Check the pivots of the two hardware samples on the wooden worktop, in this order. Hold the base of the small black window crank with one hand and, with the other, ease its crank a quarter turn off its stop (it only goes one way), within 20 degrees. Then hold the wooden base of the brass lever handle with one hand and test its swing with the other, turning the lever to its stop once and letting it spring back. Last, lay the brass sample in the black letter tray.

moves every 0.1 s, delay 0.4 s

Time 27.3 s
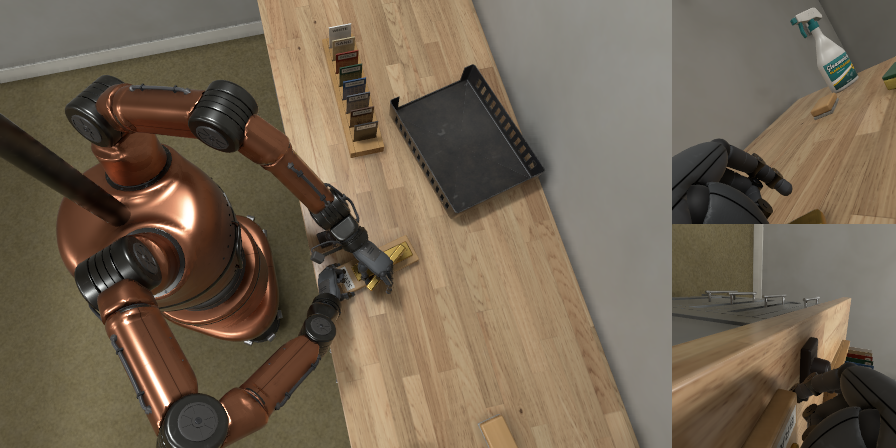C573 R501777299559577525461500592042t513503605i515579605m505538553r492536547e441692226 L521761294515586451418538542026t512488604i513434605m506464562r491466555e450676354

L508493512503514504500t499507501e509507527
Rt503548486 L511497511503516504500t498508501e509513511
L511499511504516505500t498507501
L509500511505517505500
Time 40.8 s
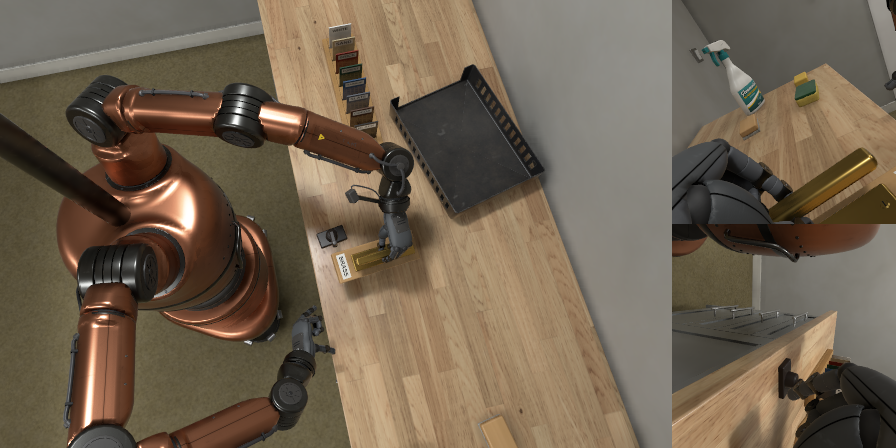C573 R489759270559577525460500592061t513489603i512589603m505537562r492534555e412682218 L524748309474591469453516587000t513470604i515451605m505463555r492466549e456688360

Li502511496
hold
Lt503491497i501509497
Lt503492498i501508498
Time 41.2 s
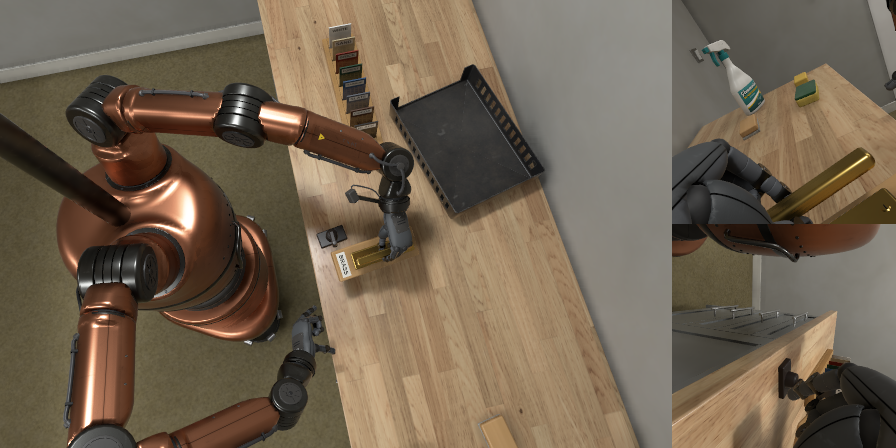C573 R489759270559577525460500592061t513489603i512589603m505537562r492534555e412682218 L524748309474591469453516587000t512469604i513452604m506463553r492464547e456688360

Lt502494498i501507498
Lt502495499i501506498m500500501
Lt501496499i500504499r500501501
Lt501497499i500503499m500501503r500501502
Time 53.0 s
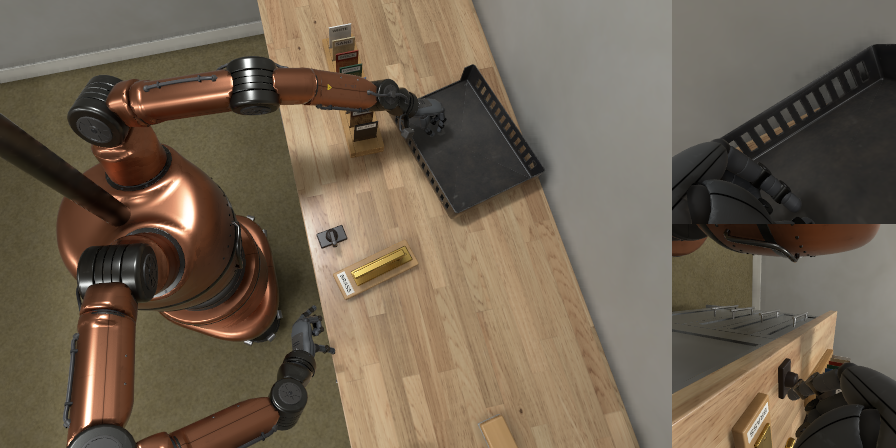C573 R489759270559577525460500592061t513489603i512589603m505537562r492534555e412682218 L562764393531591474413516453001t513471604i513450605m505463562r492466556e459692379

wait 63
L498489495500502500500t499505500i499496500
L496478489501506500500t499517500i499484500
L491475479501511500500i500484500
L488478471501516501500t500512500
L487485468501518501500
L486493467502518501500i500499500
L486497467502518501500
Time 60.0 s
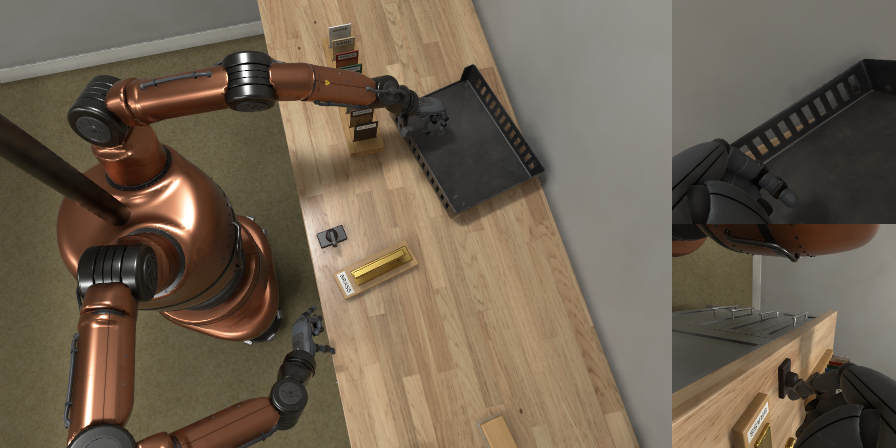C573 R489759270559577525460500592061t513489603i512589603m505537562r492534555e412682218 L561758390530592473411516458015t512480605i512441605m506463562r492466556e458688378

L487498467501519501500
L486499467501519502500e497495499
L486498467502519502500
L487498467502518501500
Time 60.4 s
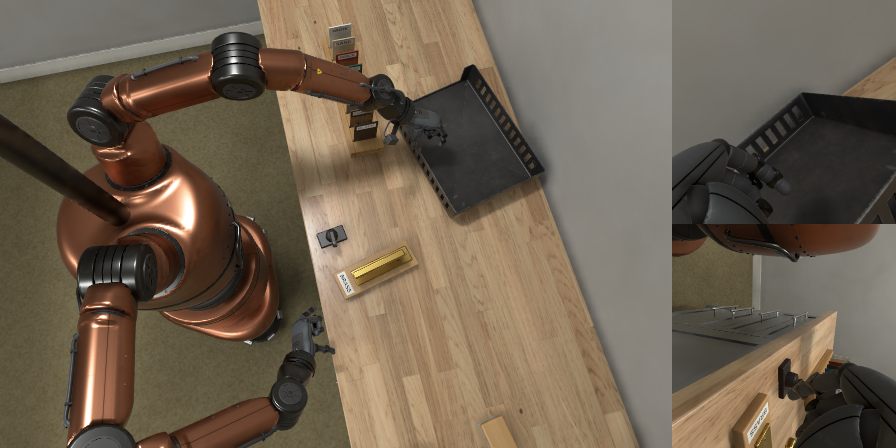C573 R489759270559577525460500592061t513489603i512589603m505537562r492534555e412682218 L554753375521593469403516483027t512488605i513434605m505463562r492466556e455678380

L487498466501518501500
L486498466501518501500
L486498467501518501500
L487498466501519501500
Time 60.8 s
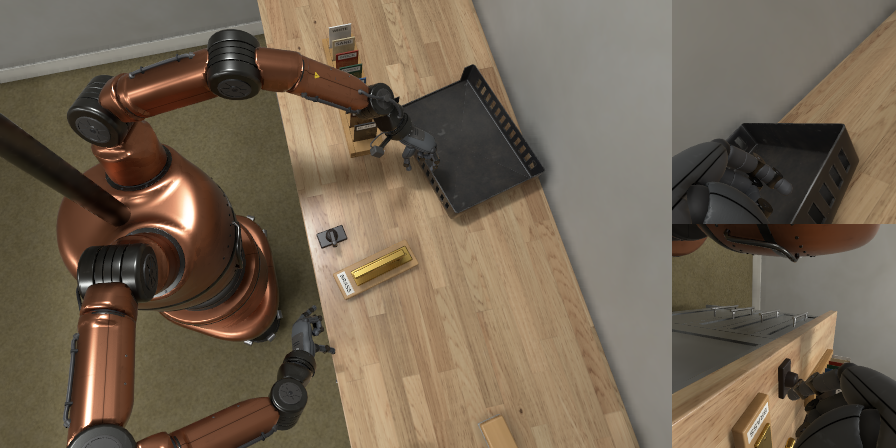C573 R489759270559577525460500592061t513489603i512589603m505537562r492534555e412682218 L548752361510594467402514512027t512488605i513434605m505463562r492466556e454676379

L487498466502519501500
L487499466502518501500
L487498467501518501500
L486498467501518501500
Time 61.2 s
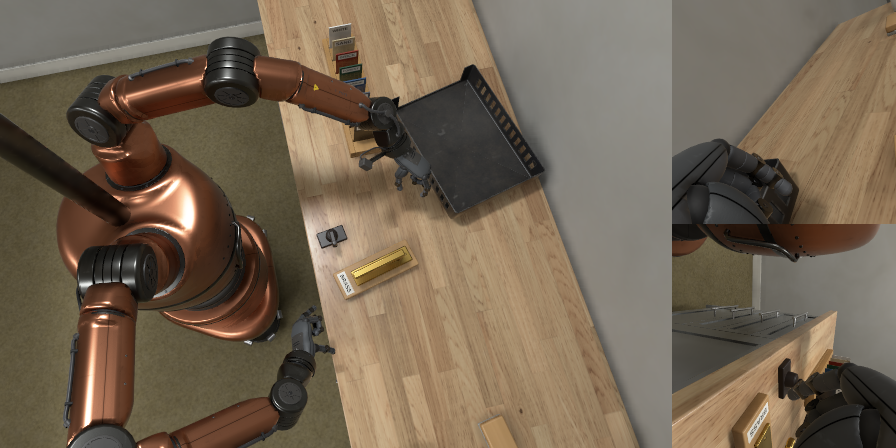C573 R489759270559577525460500592061t513489603i512589603m505537562r492534555e412682218 L541752346499595468409513539027t512488605i513434605m505463562r492466556e454675375

L486499467502518501500
L486499465502518501500
L487498466501518501500
L487498468501517501500
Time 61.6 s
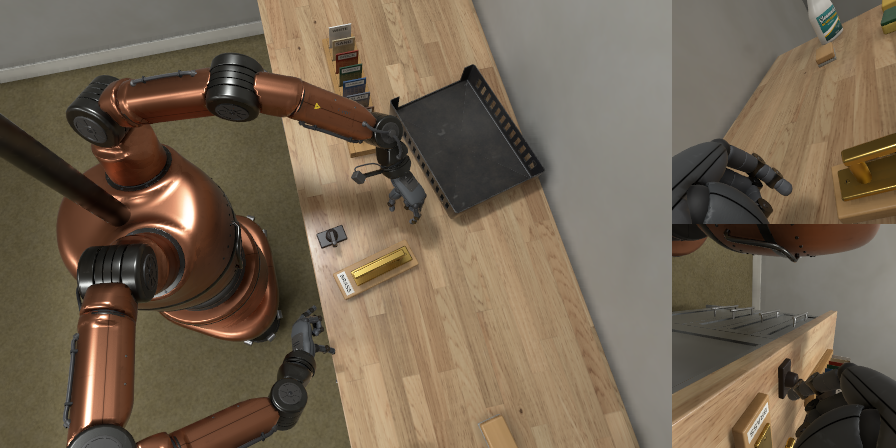C573 R489759270559577525460500592061t513489603i512589603m505537562r492534555e412682218 L536751333491595471421510560027t512488605i513434605m505463562r492466556e454678369

L488499470501516501500
L490499476501513501500
L493499483501509501500
L496499491500505501500
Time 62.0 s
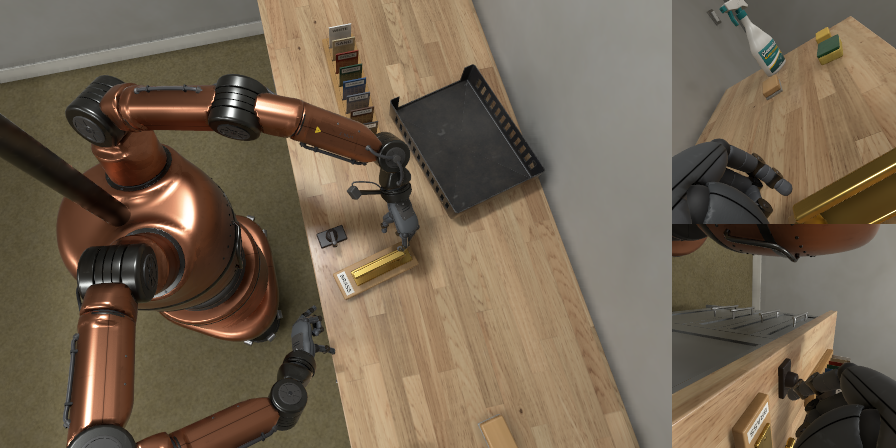C573 R489759270559577525460500592061t513489603i512589603m505537562r492534555e412682218 L529751317482596479443507582027t512488605i513434605m505463562r492466556e455683362

hold
hold
hold
hold
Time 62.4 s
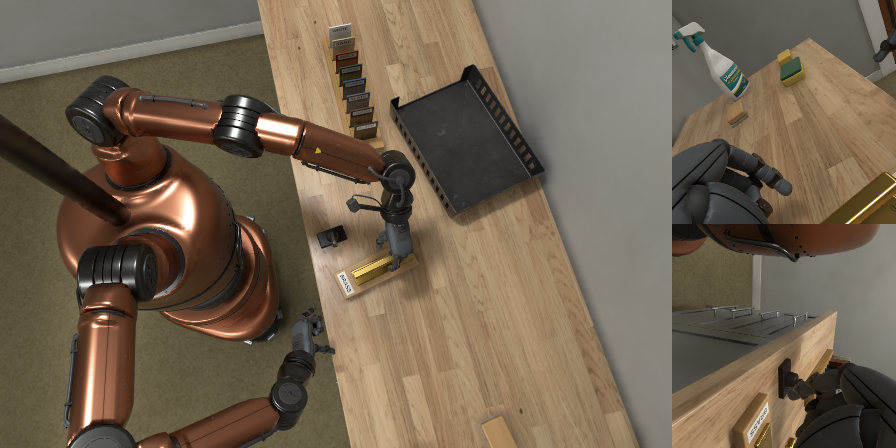C573 R489759270559577525460500592061t513489603i512589603m505537562r492534555e412682218 L525751308477596484458505591027t512488605i513434605m505463562r492466556e456690356

L501500500
hold
hold
hold
hold
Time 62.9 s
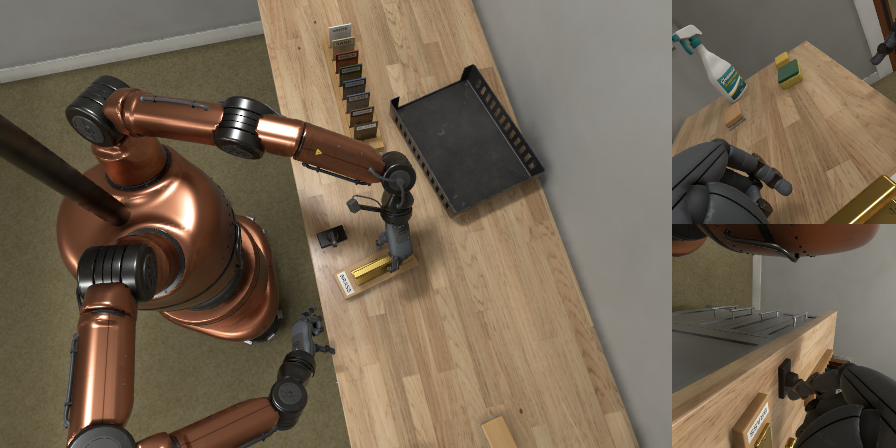C573 R489759270559577525460500592061t513489603i512589603m505537562r492534555e412682218 L525751307477596484458505591027t512488605i513434605m505463562r492466556e456691356

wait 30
L498510499500499500500
L496519498
L496522498500499499500
L497520499
L498516499500499500500
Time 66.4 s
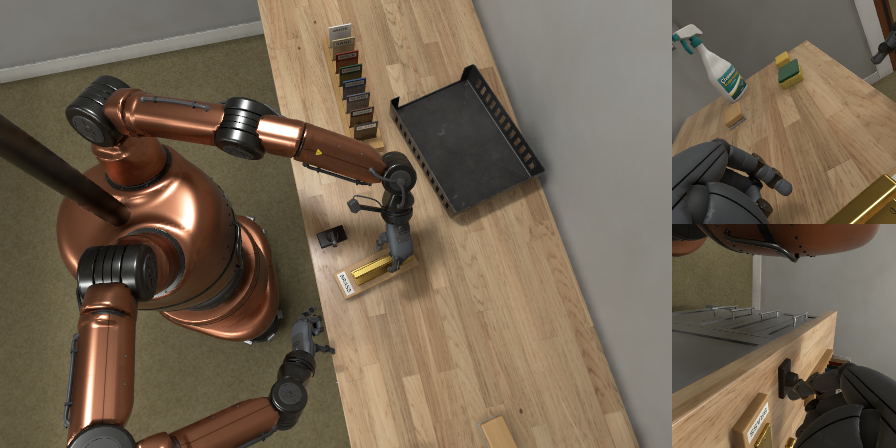C573 R489759270559577525460500592061t513489603i512589603m505537562r492534555e412682218 L525751307477596484458505591027t512488605i513434605m505463562r492466556e456692356

L499512500
L499506500
hold
hold
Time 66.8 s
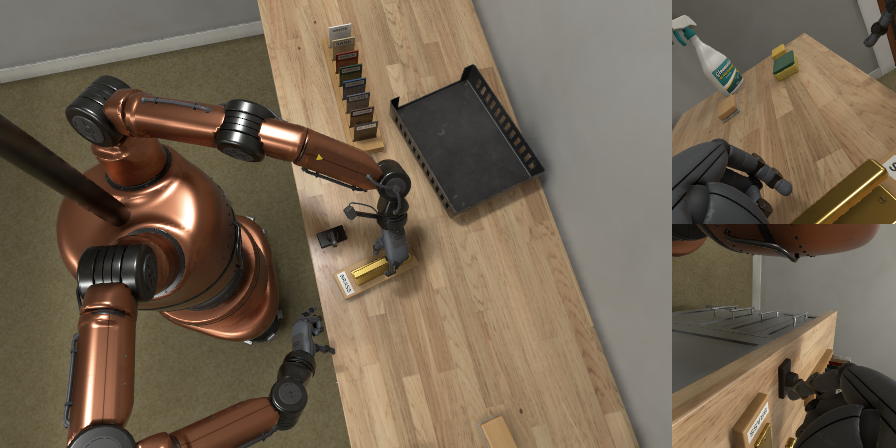C573 R489759270559577525460500592061t513489603i512589603m505537562r492534555e412682218 L524759307478596484457505590027t512488605i513434605m505463562r492466556e456693355

hold
hold
hold
hold
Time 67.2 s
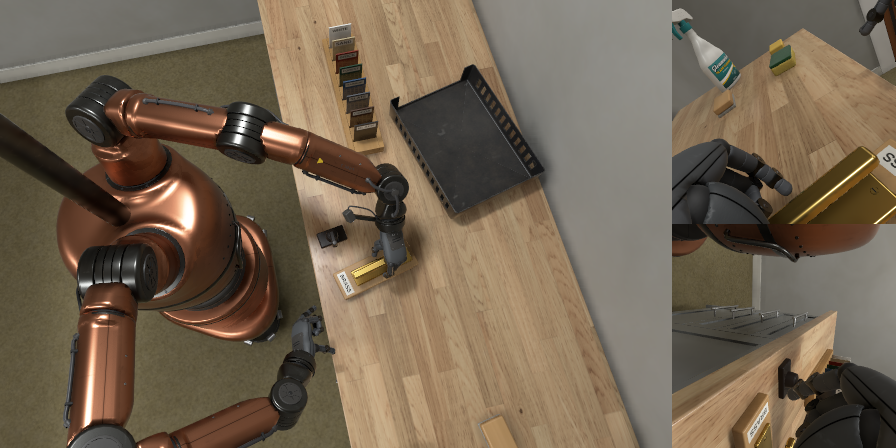C573 R489759270559577525460500592061t513489603i512589603m505537562r492534555e412682218 L523763306477596484456505590027t512488605i513434605m505463562r492466556e457694355

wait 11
L500499501t501497500i500502500
L501498501t501487500i500512500
Lt500488500
Lt500488500i500512500
Lt500497499i500503499
Lt501490497i501509497m500500498r500500498
Lt502482493i503516493m500500497
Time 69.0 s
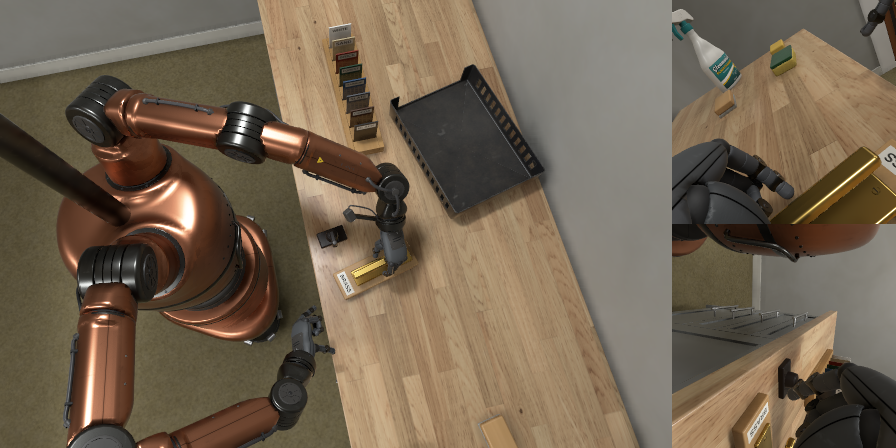C573 R489759270559577525460500592061t513489603i512589603m505537562r492534555e412682218 L524762307477596484456505590017t513481605i513440605m505463562r492466556e457694355

Lt502477490i503521491r500500497
Lt502478491m500500497
Li500521491r500500498
Lt502480492i492520490m500500497r500500498
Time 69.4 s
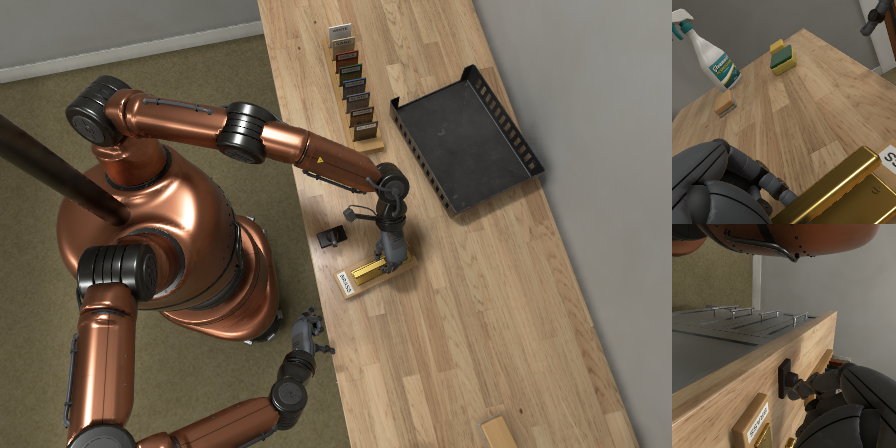C573 R489759270559577525460500592061t513489603i512589603m505537562r492534555e412682218 L523762307477596484456505590006t513475604i513448604m506463561r492466554e457694355

Lt509483494i494521490r500500498
Lt516483494i501521491m500500497r500500498
hold
Lt517480492i503520491m500500498r500500498
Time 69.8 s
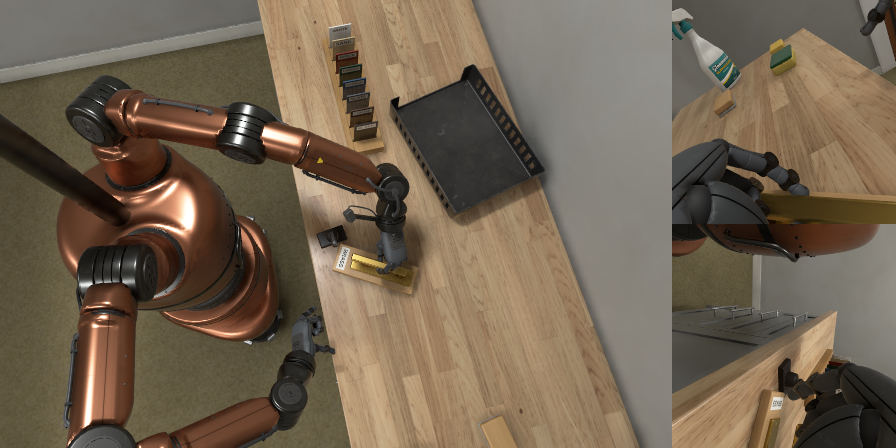C573 R489759270559577525460500592061t513489603i512589603m505537562r492534555e412682218 L523762307477596484456505590000t508469602i523450604m506463558r492466552e457695355

hold
Lt509478491m500499498r500499498
hold
Lt502478491i504519492
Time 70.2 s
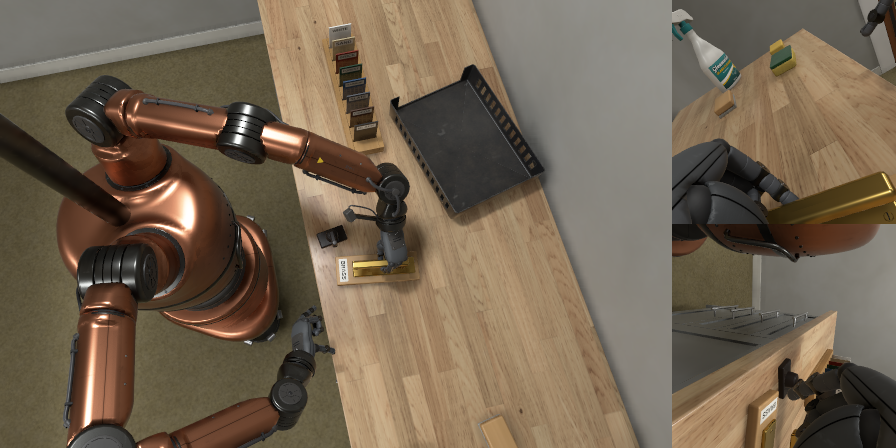C573 R489759270559577525460500592061t513489603i512589603m505537562r492534555e412682218 L524762307477596484457505590004t509473603i513448605m506463555r492466550e457695355

hold
Lt501478491r499499499
hold
L500497501
L500492501
L500485500
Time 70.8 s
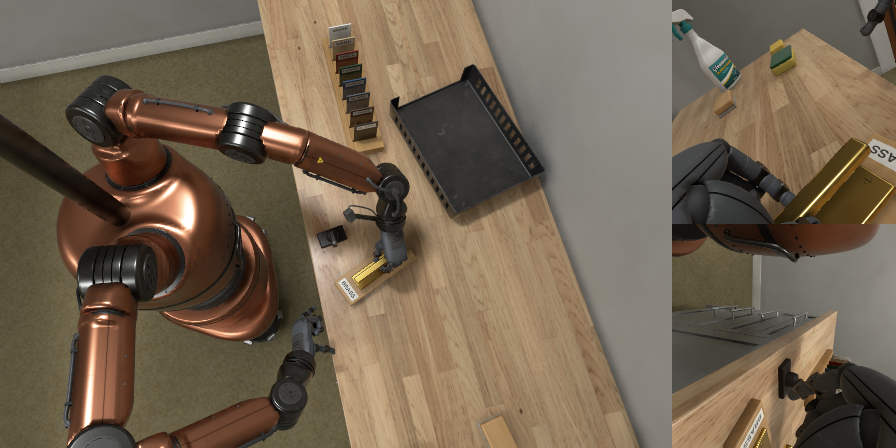C573 R489759270559577525460500592061t513489603i512589603m505537562r492534555e412682218 L523762307477596484456505590005t517474604i513449604m506462553r492465547e457695355

L499477499t501478491i504520491e499487503
L499472500
L500469501t500479491
L500473500
L500485500
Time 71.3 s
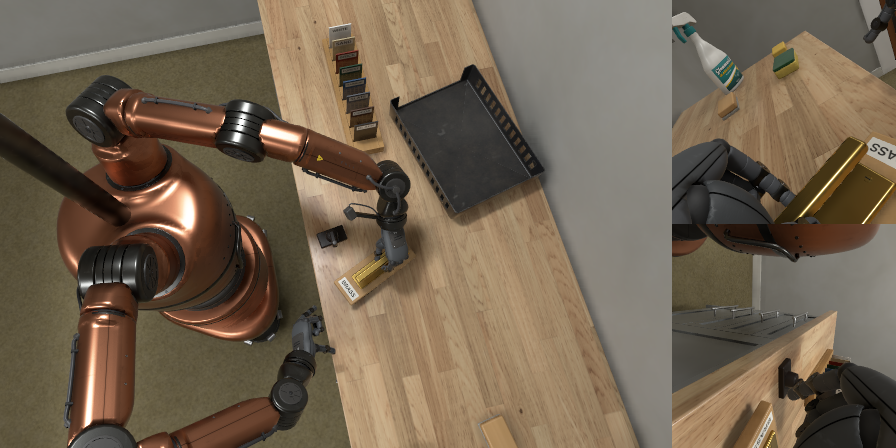C573 R489759270559577525460500592061t513489603i512589603m505537562r492534555e412682218 L524759307477596484456505590005t517473604i513449604m506462552r491464547e456693355

hold
hold
hold
L499497500t500479491
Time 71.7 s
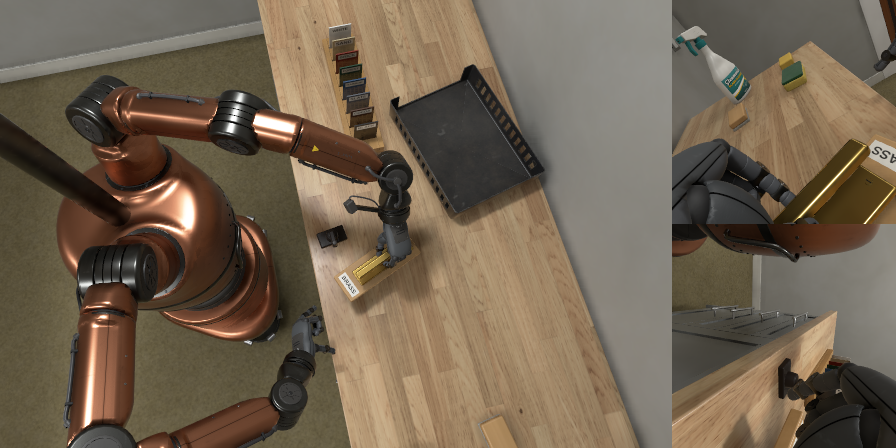C573 R489759270559577525460500592061t513489603i512589603m505537562r492534555e412682218 L524747307477596484456505590005t516473604i513449604m506462552r491464547e455686356

hold
hold
hold
hold
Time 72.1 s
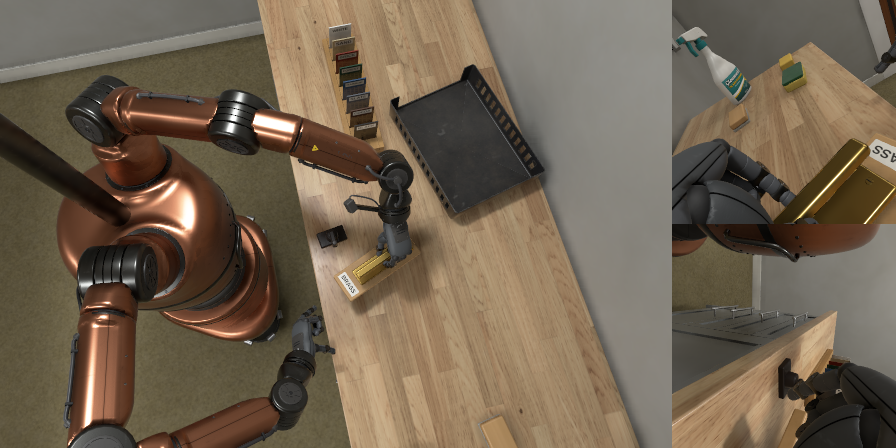C573 R489759270559577525460500592061t513489603i512589603m505537562r492534555e412682218 L524747307477596484456505590005t516473604i513449604m506462552r491464547e455686356

hold
hold
hold
hold
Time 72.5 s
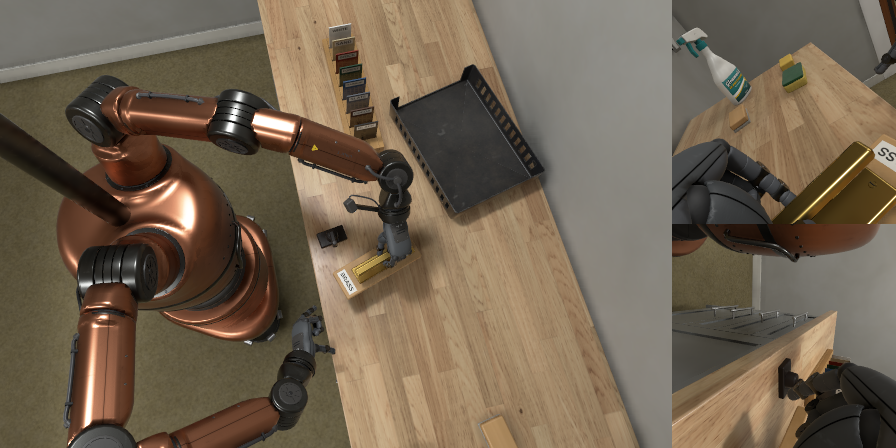C573 R489759270559577525460500592061t513489603i512589603m505537562r492534555e412682218 L523747307477596484456505590005t514473604i513449604m506462552r491464547e455686356

hold
hold
hold
hold
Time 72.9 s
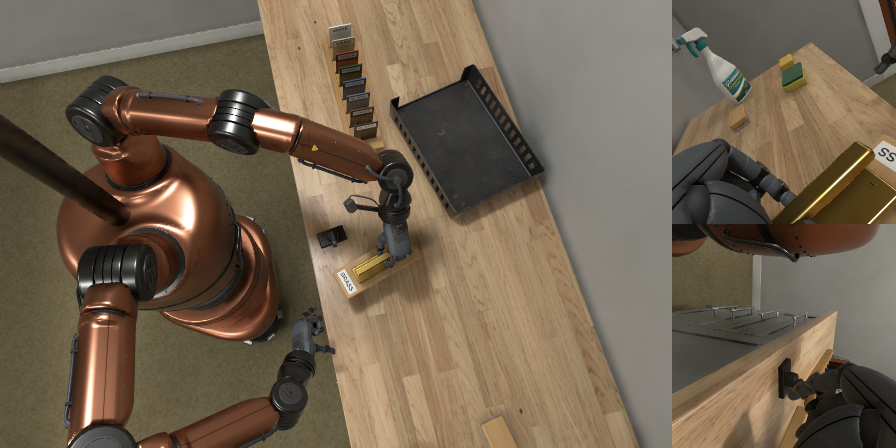C573 R489759270559577525460500592061t513489603i512589603m505537562r492534555e412682218 L523747307477596484456505590005t514473604i513449604m506462552r491464547e455686356

Lt501479491i504521490
hold
hold
hold
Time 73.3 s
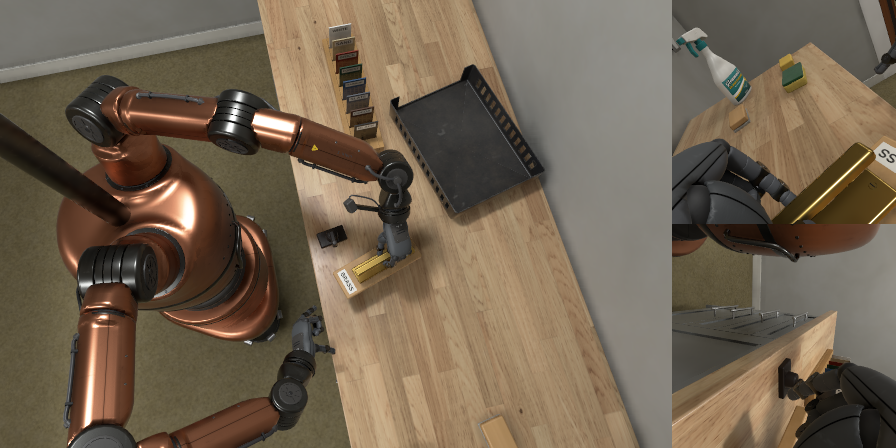C573 R489759270559577525460500592061t513489603i512589603m505537562r492534555e412682218 L523747307477596484456505590005t514473604i513449604m506462552r491464547e455686356

hold
hold
hold
hold
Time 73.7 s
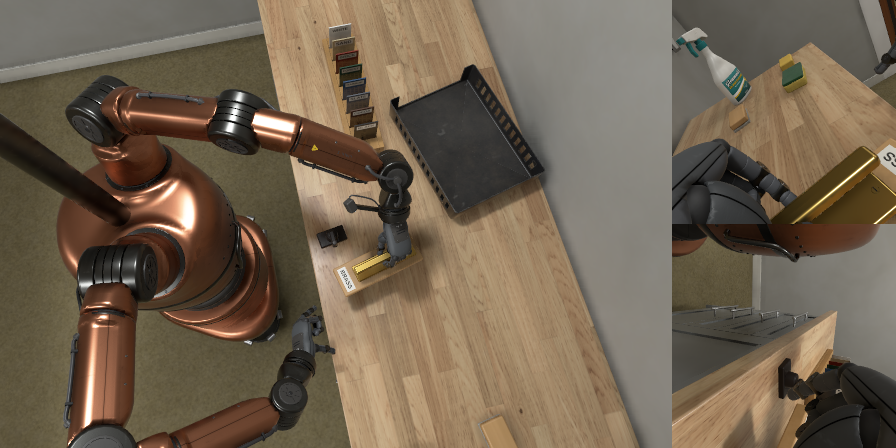C573 R489759270559577525460500592061t513489603i512589603m505537562r492534555e412682218 L523747307477596484456505590006t512474604i513449604m506462552r491464547e455686356

hold
hold
hold
hold
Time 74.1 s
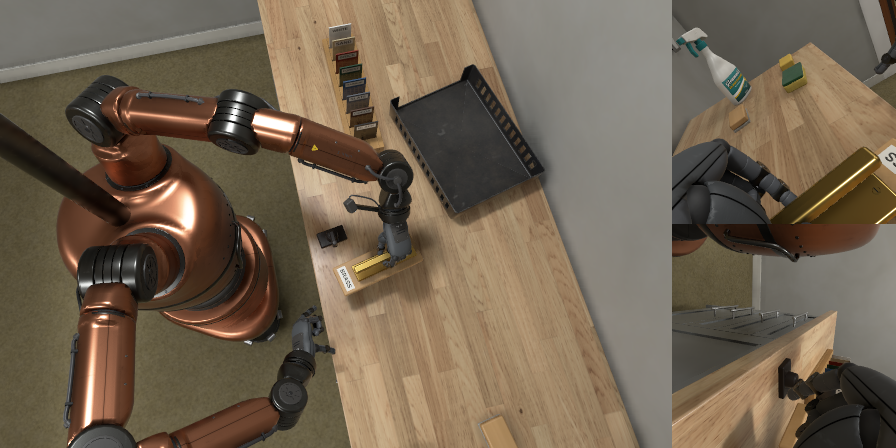C573 R489759270559577525460500592061t513489603i512589603m505537562r492534555e412682218 L523747307477596484456505590006t512474604i513449604m506462552r491464547e455686356

hold
hold
hold
hold
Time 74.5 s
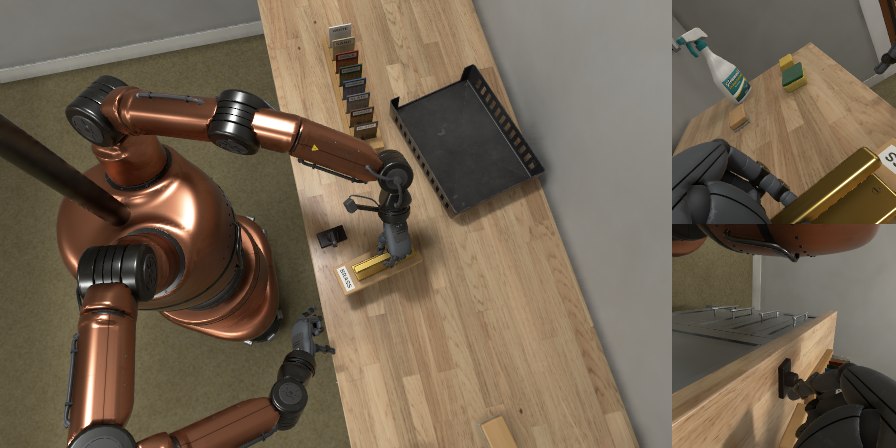C573 R489759270559577525460500592061t513489603i512589603m505537562r492534555e412682218 L523747307477596484456505590006t512474604i513449604m506462552r491464547e455686356

hold
hold
hold
hold
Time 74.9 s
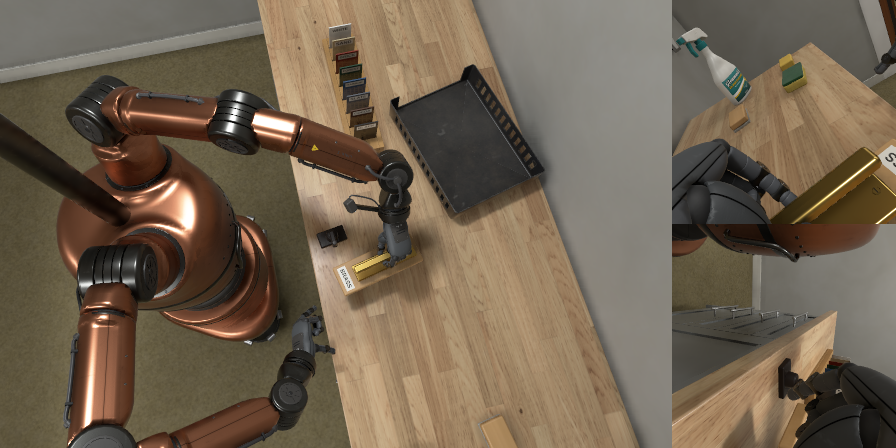C573 R489759270559577525460500592061t513489603i512589603m505537562r492534555e412682218 L523747307477596484456505590006t512474604i513449604m506462552r491464547e455686356

hold
hold
Lt504478492
hold
hold
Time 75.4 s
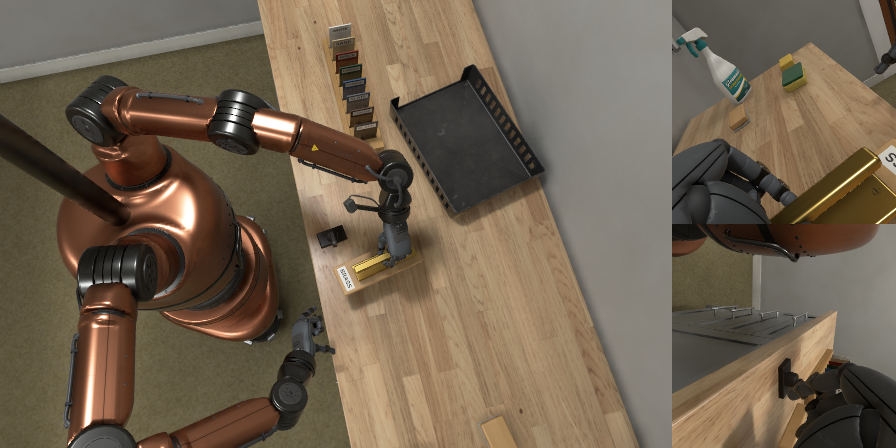C573 R489759270559577525460500592061t513489603i512589603m505537562r492534555e412682218 L523747307477596484456505590006t512474604i513449604m506462552r491464547e455686356

L504493510500496500500
L508488521500491500500
L512483531500486500500
L514481537500483500500
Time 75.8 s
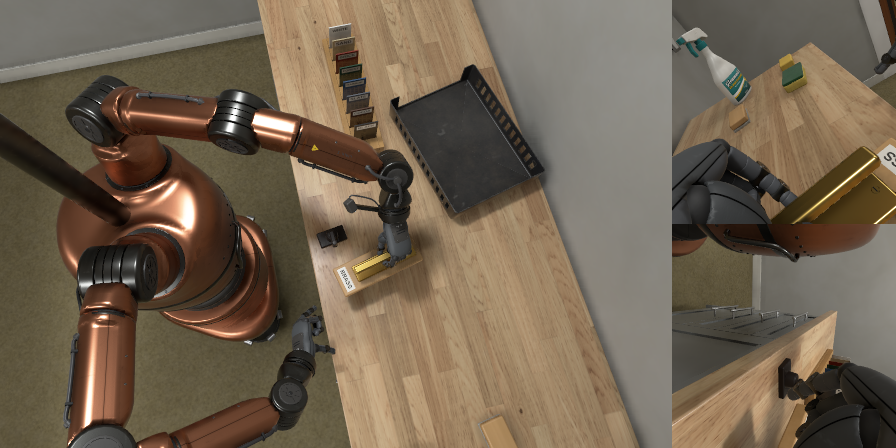C573 R489759270559577525460500592061t513489603i512589603m505537562r492534555e412682218 L523747307477596484456505590006t513474604i513449604m506462552r491464547e455686356

L515482541500482500500
L515485541500481500500
L516488541500481500500
L515490540501482500500
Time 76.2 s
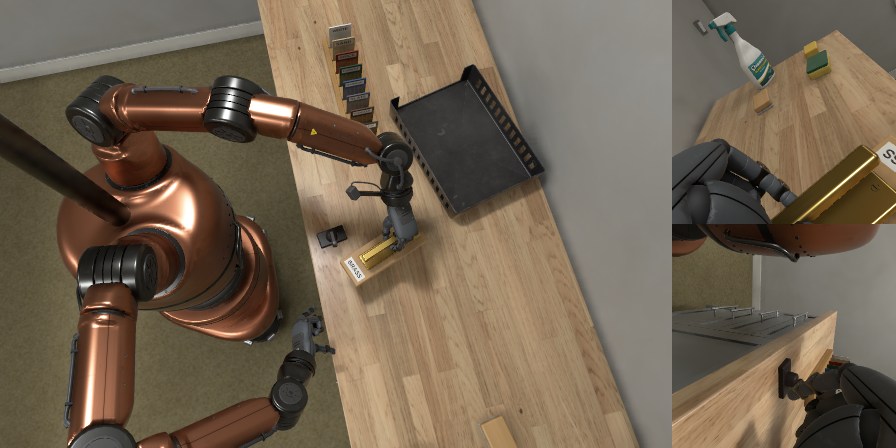C573 R489759270559577525460500592061t513489603i512589603m505537562r492534555e412682218 L528742316480596480443505582006t513474604i513449604m506462552r491464547e454681360

L515492541501481500500
L515495540500481500500
L516497541500481500500
L516499540500482500500
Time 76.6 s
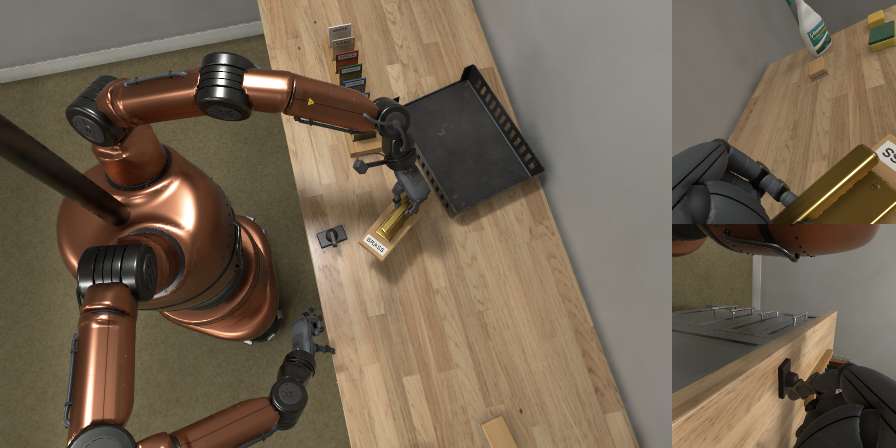C573 R489759270559577525460500592061t513489603i512589603m505537562r492534555e412682218 L535737334486596475422505562006t513474604i513449604m506462552r491464547e452673366

L515499540501482499500e502502511
L515500540501481499500e502503510
L515499540500481500500
L515500541500481500500
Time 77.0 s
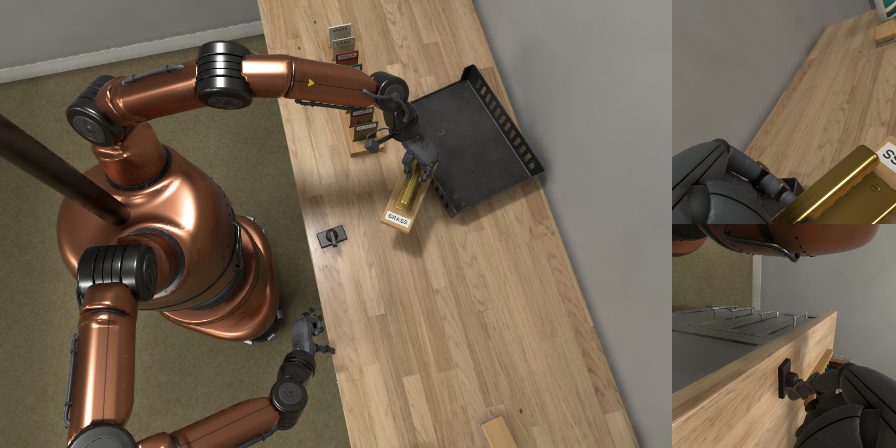C573 R489759270559577525460500592061t513489603i512589603m505537562r492534555e412682218 L542736349493596473409505541006t513474604i513449604m506462552r491464547e451671370

L515500540500481500500
L515500540500482499500
L515502540501482499500
L515506538501482500500
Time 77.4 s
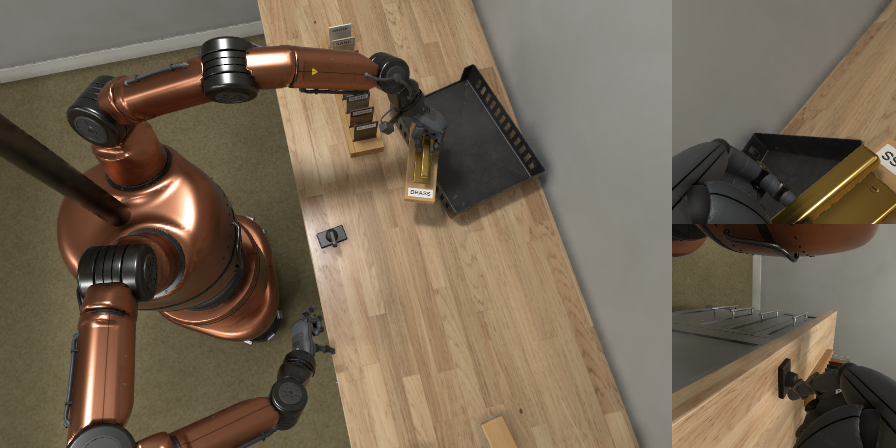C573 R489759270559577525460500592061t513489603i512589603m505537562r492534555e412682218 L550736369501596472401505510006t513474604i513449604m506462552r491464547e452673374

L512519530500485500500
L507532520500490500500
L503536511500495499500
L500533504
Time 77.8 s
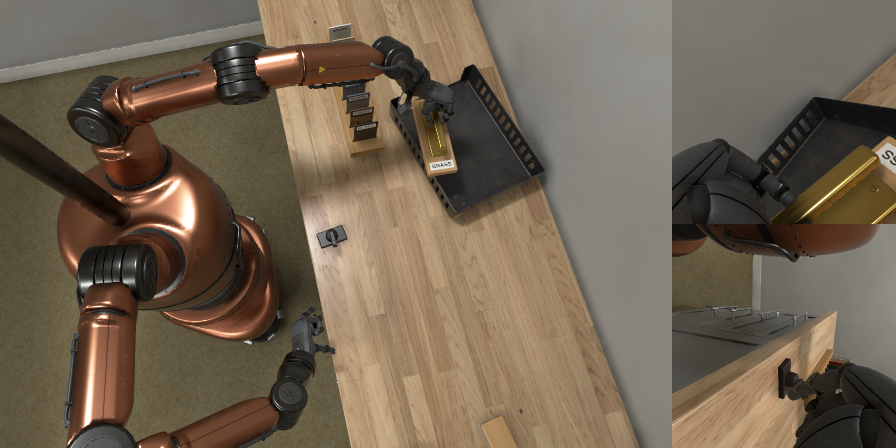C573 R489759270559577525460500592061t513489603i512589603m505537562r492534555e412682218 L558737387510596474402505483006t513474604i513449604m506462552r491464547e456680377

L499527500
L499522500
L499516500
L500511499
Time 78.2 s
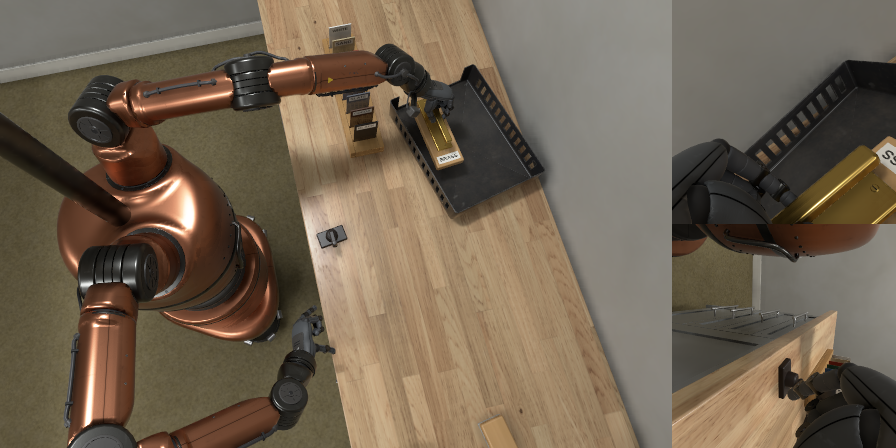C573 R489759270559577525460500592061t513489603i512589603m505537562r492534555e412682218 L561751394513596475405505470006t513474604i513449604m506462552r491464547e459691380

L500505500
L499502500
L499502500
hold
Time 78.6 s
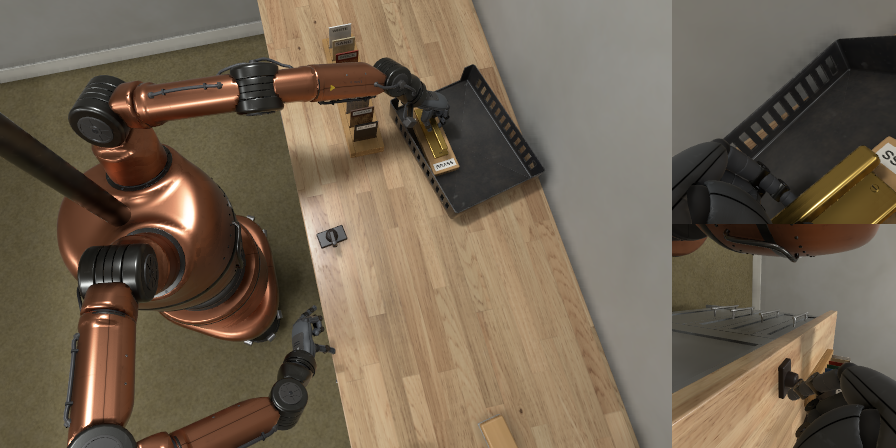C573 R489759270559577525460500592061t513489603i512589603m505537562r492534555e412682218 L561761394513596475405505470006t513474604i513449604m506462552r491464547e460697380

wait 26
Lt503479492i503519492
L499503500t501490497i501509497
Lt499500500i499500500
L500502499500500501500t498502500i497498500
Lt499504500i499496500
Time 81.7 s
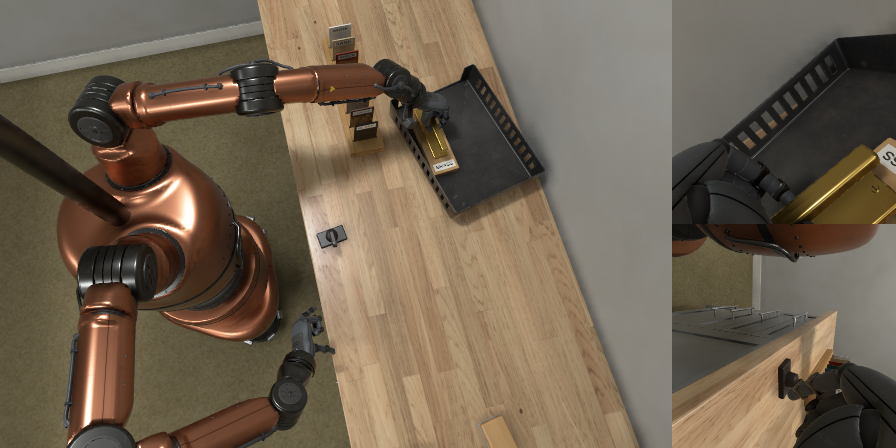C573 R488759270559577525460500592061t513489603i512589603m505537562r492534555e412682218 L561761394513596475405506470006t513474604i513449604m506462552r491464547e460698380

Lt500513500i499488500m500501503r500501502
L499500500t500524500i499475501m500501506r500501504
Lt500531499i500471500m500501507r501501504
Li500477498r501501505
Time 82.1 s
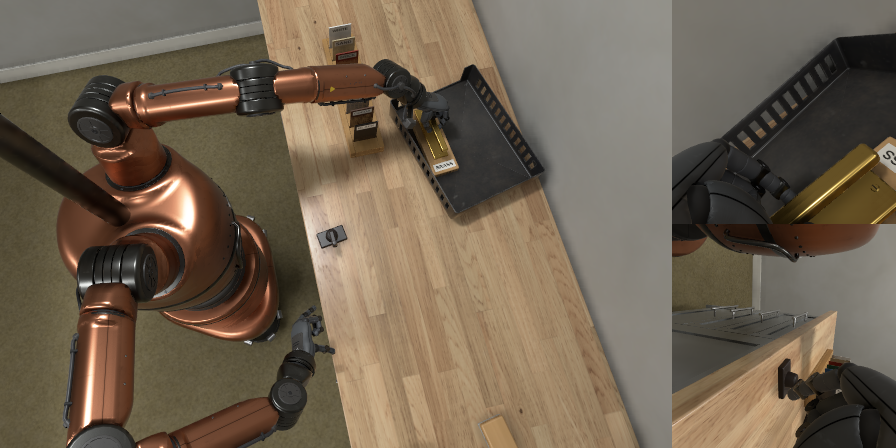C573 R488759270559577525460500592061t513489603i512589603m505537562r492534555e412682218 L561762394513596475405505470008t513475604i514447605m506462552r491464547e460698380

Lm500500504r500501505
Lr500501504
hold
hold
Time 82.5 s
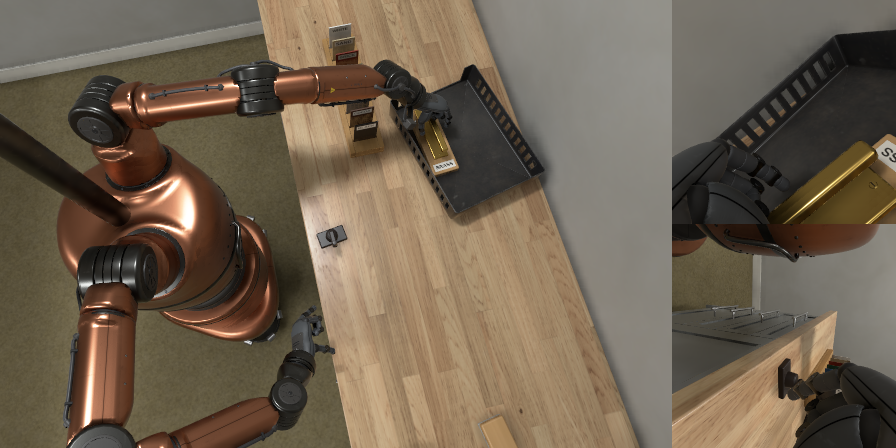C573 R488759270559577525460500592061t513489603i512589603m505537562r492534555e412682218 L561762394513596475405505470042t513498605i513423606m506463558r491465550e460698380

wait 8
L500491500
L499479500
L495466500e494471498
L489456499
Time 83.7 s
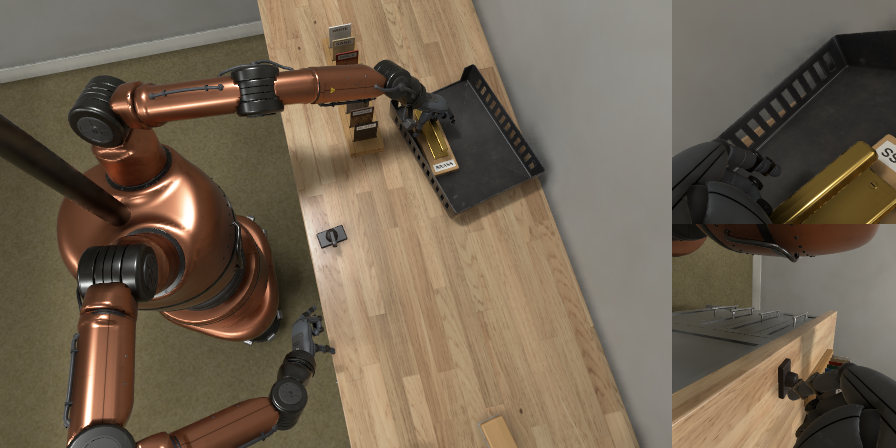C573 R489759270559577525460500592061t513489603i512589603m505537562r492534555e412682218 L561762394513596475405505470060t513510603i513411604m506463562r492466555e460698380

L484452498
L479455497
L480463497
L484472498
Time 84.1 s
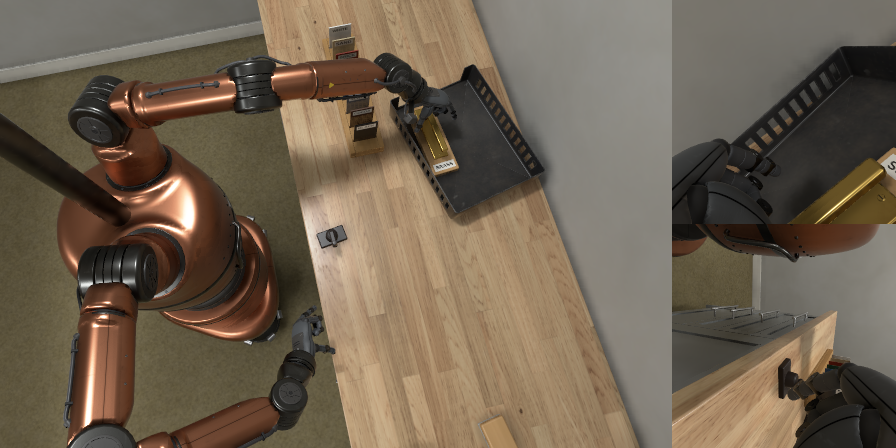C573 R489759270559577525460500592061t513489603i512589603m505537562r492534555e412682218 L560754394513596475405505470060t513510603i513411604m506463562r492466555e459692380

L491483500
L496493500
hold
L500500500
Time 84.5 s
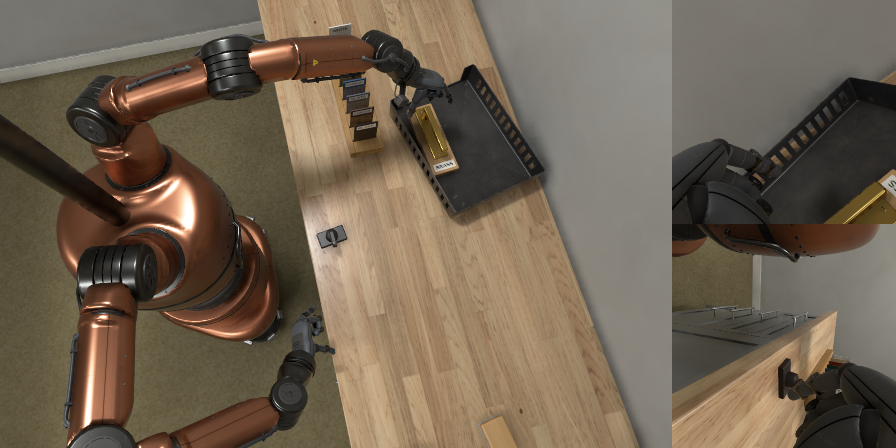C573 R488759270559577525460500592061t513489603i512589603m505537562r492534555e412682218 L552735393513596475405505470060t513510603i513411604m506463562r492466555e452673376

hold
hold
hold
hold
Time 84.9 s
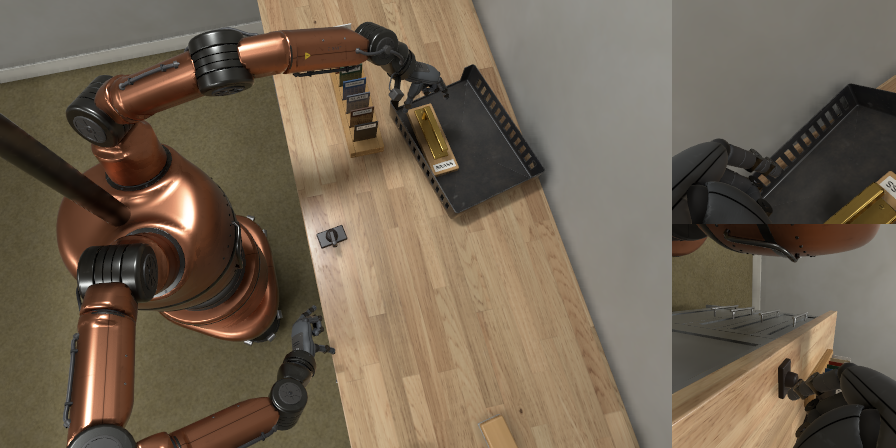C573 R489759270559577525460500592061t513489603i512589603m505537562r492534555e412682218 L550731393513596475405505470060t513510603i513411604m506463562r492466555e450669375

hold
hold
hold
hold
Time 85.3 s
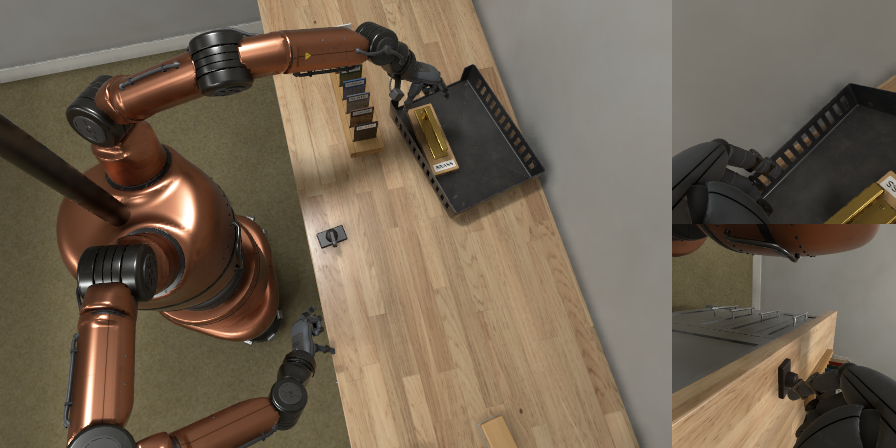C573 R489759270559577525460500592061t513489603i512589603m505537562r492534555e412682218 L550731393513596475405505470060t513510603i513411604m506463562r492466555e450669375

hold
hold
